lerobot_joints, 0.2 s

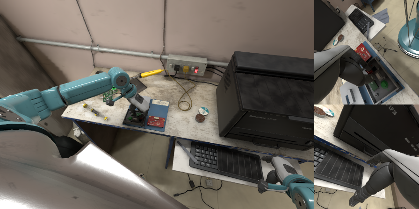R joints 2 29 -19 123 8 -75 31, 411 -232 68, 0 0 -100, 100 0 0, 96, tips 15 -12 123, 21 106 124, 4 106 125. L joints 20 53 -31 101 69 -70 -46, 389 307 47, -8 22 -97, -33 92 23, 5, tips 15 -32 124, 16 -60 126, 6 -43 74. Torso joints 330. Base. Head 31 53. Camera 122 38 626, 51 31 -80, 52 -85 0
{"right_j1.pos": 2.0, "right_j2.pos": 28.9, "right_j3.pos": -18.7, "right_j4.pos": 122.8, "right_j5.pos": 7.9, "right_j6.pos": -74.5, "right_j7.pos": 31.1, "right_grip.pos": 100, "right_thumb_x.pos": 15.0, "right_thumb_y.pos": -12.0, "right_thumb_z.pos": 123.1, "right_index_x.pos": 21.2, "right_index_y.pos": 105.6, "right_index_z.pos": 124.3, "right_middle_x.pos": 4.0, "right_middle_y.pos": 106.3, "right_middle_z.pos": 125.3, "left_j1.pos": 20.1, "left_j2.pos": 52.9, "left_j3.pos": -30.5, "left_j4.pos": 101.5, "left_j5.pos": 69.3, "left_j6.pos": -69.5, "left_j7.pos": -46.4, "left_grip.pos": 5, "left_thumb_x.pos": 15.2, "left_thumb_y.pos": -31.7, "left_thumb_z.pos": 124.2, "left_index_x.pos": 15.9, "left_index_y.pos": -60.1, "left_index_z.pos": 125.5, "left_middle_x.pos": 6.5, "left_middle_y.pos": -43.3, "left_middle_z.pos": 74.5, "t1.pos": 329.6, "forward.pos": 0.0, "left.pos": 0.0, "turn_left.pos": 0.0, "pan.pos": 31.4, "tilt.pos": 53.5}

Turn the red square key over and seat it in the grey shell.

{"right_j1.pos": 2.1, "right_j2.pos": 28.8, "right_j3.pos": -18.8, "right_j4.pos": 122.7, "right_j5.pos": 7.9, "right_j6.pos": -74.6, "right_j7.pos": 31.1, "right_grip.pos": 100, "right_thumb_x.pos": 15.0, "right_thumb_y.pos": -12.0, "right_thumb_z.pos": 123.1, "right_index_x.pos": 21.2, "right_index_y.pos": 105.6, "right_index_z.pos": 124.3, "right_middle_x.pos": 4.0, "right_middle_y.pos": 106.3, "right_middle_z.pos": 125.3, "left_j1.pos": 20.5, "left_j2.pos": 52.7, "left_j3.pos": -30.7, "left_j4.pos": 100.6, "left_j5.pos": 69.1, "left_j6.pos": -69.5, "left_j7.pos": -46.9, "left_grip.pos": 6, "left_thumb_x.pos": 15.2, "left_thumb_y.pos": -31.2, "left_thumb_z.pos": 124.5, "left_index_x.pos": 15.1, "left_index_y.pos": -61.7, "left_index_z.pos": 125.9, "left_middle_x.pos": 6.4, "left_middle_y.pos": -43.4, "left_middle_z.pos": 73.8, "t1.pos": 329.4, "forward.pos": 0.0, "left.pos": 0.1, "turn_left.pos": 0.0, "pan.pos": 31.4, "tilt.pos": 53.4}
